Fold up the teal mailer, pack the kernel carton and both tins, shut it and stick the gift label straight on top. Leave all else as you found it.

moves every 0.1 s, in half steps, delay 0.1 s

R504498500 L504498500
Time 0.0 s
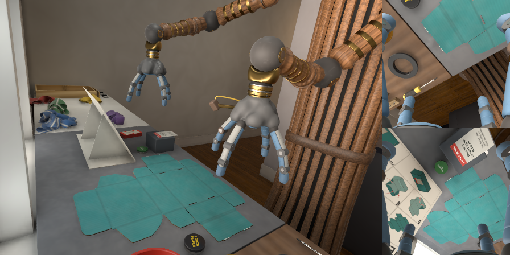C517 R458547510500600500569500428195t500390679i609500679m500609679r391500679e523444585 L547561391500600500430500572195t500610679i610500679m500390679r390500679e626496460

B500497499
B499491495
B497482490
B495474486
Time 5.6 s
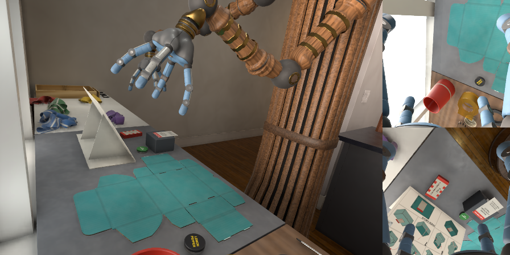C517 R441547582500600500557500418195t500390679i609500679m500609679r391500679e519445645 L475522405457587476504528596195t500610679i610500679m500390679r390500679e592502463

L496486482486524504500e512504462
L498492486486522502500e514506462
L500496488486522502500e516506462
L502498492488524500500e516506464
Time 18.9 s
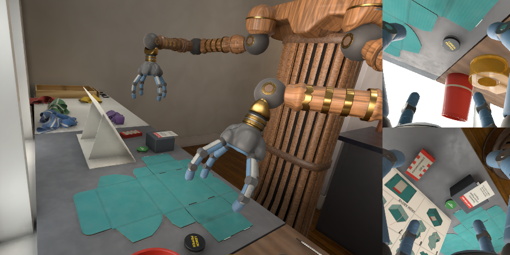C517 R449553554504600497566496425165t500406679i591500679m500591679r409500679e507477643 L530577380462589474586545526165t500594679i591500679m500409679r409500679e653505358

R533520402496486498500t500507500i489500500m500489500r511500500e452524440 L516506546502492502500t500493500i489500500m500511500r511500500
R531520400496488496500t500508500i489500500m500489500r511500500e452524436 L518506546502492502500t500492500i489500500m500511500r511500500
R531520400496488496500t500508500i489500500m500489500r511500500e454524434 L516504546502494504500t500491500i489500500m500511500r512500500
R531518400496488498500t500508500i489500500m500489500r511500500e456520432 L516506546504494504500t500491500i488500500m500512500r512500500
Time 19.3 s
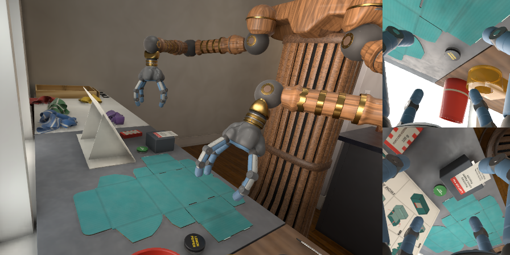C517 R456558532506600496573493432144t500415679i578500679m500578679r422500679e497481631 L533578390461588473583546531143t500585679i577500679m500423679r423500679e652510360

R533518400496486498500t500509500i489500500m500489500r511500500e458522428 L516506546504494502500t500491500i488500500m500512500r512500500
R531518400496486498500t500509500i488500500m500488500r512500500e460522424 L516504546502494502500t500491500i488500500m500512500r512500500
R531518402496488498500t500509500i488500500m500488500r512500500e461522418 L516506546502494502500t500491500i488500500m500512500r512500500
R531520402496488498500t500509500i488500500m500488500r512500500e465524418 L516506548502494504500t500490500i488500500m500512500r512500500
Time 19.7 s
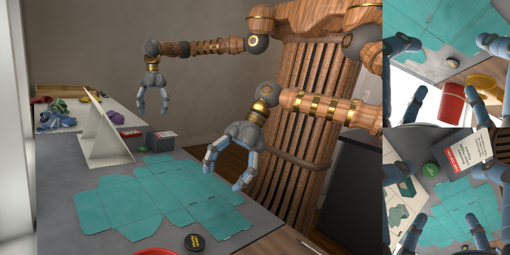C517 R462562510509599494579490440120t500426679i565500679m500565679r435500679e488485616 L536580400460588473580547536118t500574679i563500679m500436679r437500679e652516362

R531520402496488496500t500511500i487500500m500487500r513500500e469524418 L516506548502494504500t500488500i488500500m500512500r512500500
R531518402496488496500t500512500i487500500m500487500r513500500e471520412 L516506548502494504500t500488500i487500500m500513500r513500500
R531518400496488498500t500512500i487500500m500487500r513500500e475520410 L516506546502494502500t500488500i494500500m500506500r506500500e484522514
R533518400494486498500t500513500i487500500m500487500r513500500e479522410 L516506546500494504500t500487500i494500500m500506500r506500500e482522514
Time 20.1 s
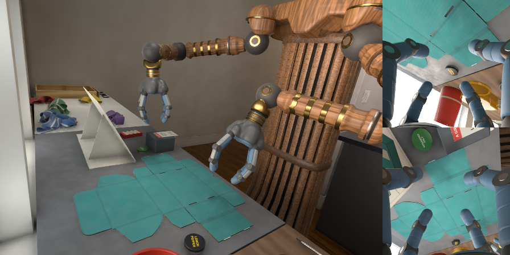C517 R468567488512599493584486448091t500439679i550500679m500550679r450500679e481489597 L539581411459587473577549541089t500560679i549500679m500451679r451500679e650522366

R531518402494486498500t500513500i487500500m500487500r513500500e483518408 L514508546500494504500t500487500
R531518402496488498500t500513499i487500499m500487499r513500499 L516508548500494504500t500497499i492500498m500508498r508500498
R531518402496488498500t500513499i486500499m500486499r514500499 L514508548500494506500t500489496i480500493m500520493r519500493
R531520402496488498500t500513500i487500500m500487500r513500500 L514510548500496506500t500496499i496500499m500504499r504500499
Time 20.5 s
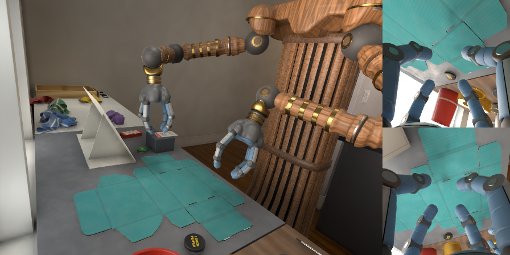C517 R475571466516598493588483457060t500455679i534500679m500534679r466500679e477493577 L542583420458586471574551544071t500548679i543500678m500457678r458500678e647527369

R531518402494488500500t500511500i488500500m500488500r512500500e501516404 L514512546498496506500t500488497i490500496m500510496r510500496
R531518402494488498500t500511500i494500500m500494500r506500500e505512404 L514514548498496508500t500502502i511500504m500489504r489500504
R531518402496488498500t500512500i494500499m500494499r506500499e509510400 L514514548498496508500
R531520402496488498500t500512500e515512400 L512516548496498510500
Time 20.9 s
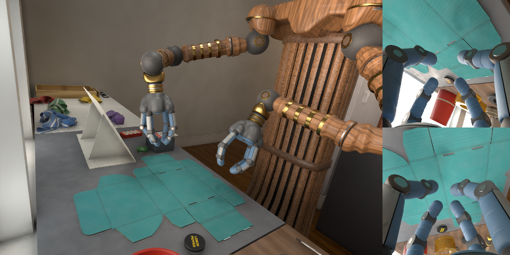C517 R481576444519598492592479466033t500470679i522500679m500522679r478500679e477496557 L544586430454583469569556546058t500541677i537500677m500463677r463500677e645534374

R529520402494488500500t500502498i493500497m500493497r507500497e521514400 L512518546494498510500
R529522404494488500500t500509494i482500491m500482491r518500491e525510402 L510520546492498512500
R529528406496488498500t500502499i499500499m500499499r501500499 L508522544490498512500
R527542412496490498500t500511497i490500495m500490495r510500495 L508524544490500514500
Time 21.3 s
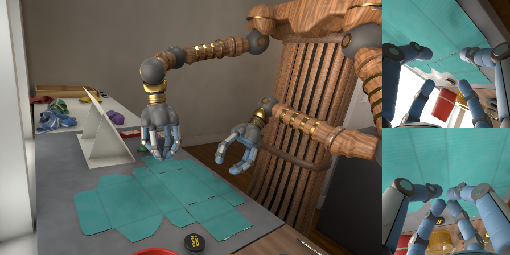C517 R488581423521597492594477475012t500480675i511500675m500512675r489500675e481498535 L546590440448577464564563544068t500544679i544500679m500456679r456500679e642540379

R524558424494490500500t500516493i481501487m500481487r519501487 L508524544490500514500
R514576454t500521487i473500479m500472479r528500479e538534442 L510526546490500514500
R506586484t500494504i510501505m500509505r490501505e530538466 L508524544492500514500
R498558500i511500506r489500506 L506514528494500508500
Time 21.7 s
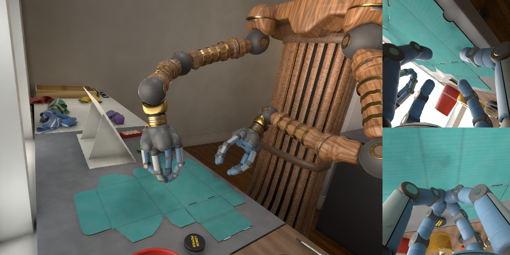C517 R492595408523597492595475481003t500488674i509499673m500510673r491499673e490504517 L548595449440569459556573539069t500544679i544500679m500456679r456500679e637546386

R498520506t500493504m500510505
R498498504498500502500 L500498504500502500500
hold
R500500502500500500500i501501500m500500501r499501500
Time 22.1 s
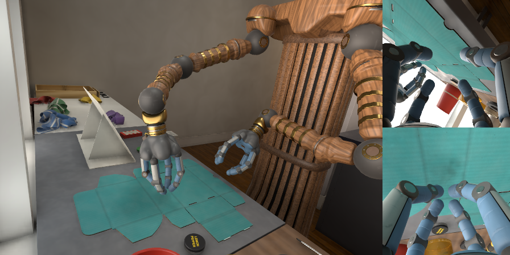C517 R492600408523597491595476482020t500480678i519499679m500520679r481499679e492508516 L548596451439567458555575538069t500544679i544500679m500456679r456500679e636548388

Ri500501500m500499500r500501500
Rm500499500
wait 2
R502496504
R502496506 L500500504
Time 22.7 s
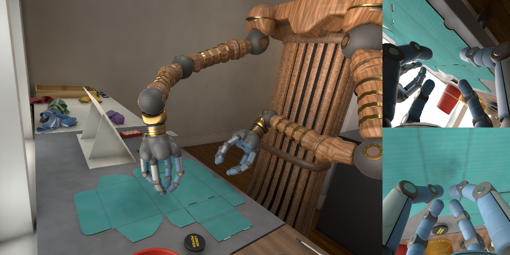C517 R492601408523597491595476482020t500480679i520500679m500520679r481500679e492508516 L548596451439567458555574538069t500544679i544500679m500456679r456500679e636548388

hold
hold
hold
R504520502 L502506500
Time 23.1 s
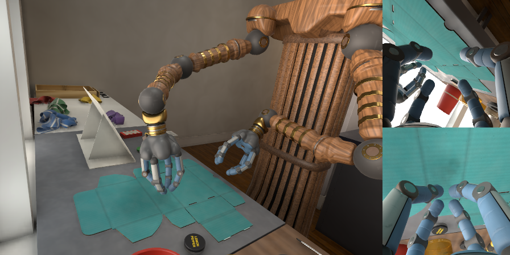C517 R492600409523597491595476482020t500480679i520500679m500519679r481500679e492508516 L548596451439567458555574538069t500544679i544500679m500456679r456500679e636548388

R508540500 L502512498
R508542500 L498516496
R502530500 L496516496
R502522502 L498510498
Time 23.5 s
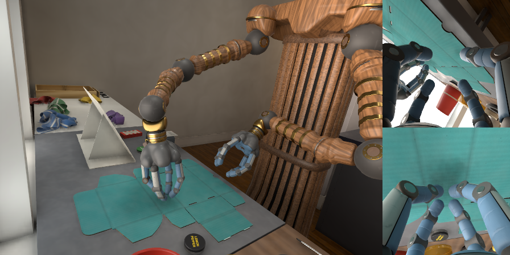C517 R493606409523597491595475482020t500480678i519500679m500519679r481500679e494511515 L548598451439567458555575538069t500544679i544500679m500456679r456500679e636548388

R502516504
R504512504t500498502
hold
Rt500495503
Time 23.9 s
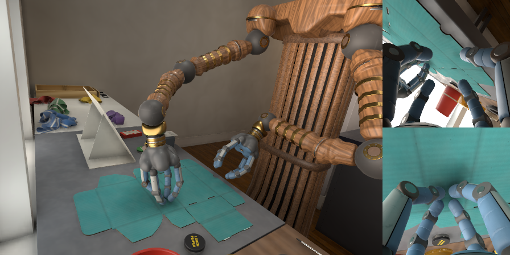C517 R492610409523597491595476482016t500484676i519500679m500519679r481500679e495513514 L547600450439567458555575538069t500544679i544500679m500456679r456500679e636548388

Rt500494504
Rt500493504
hold
Rt500492505 L498504500500498500500
Rt500491505 L494514498e494498500
R506512502t500490505 L494518496
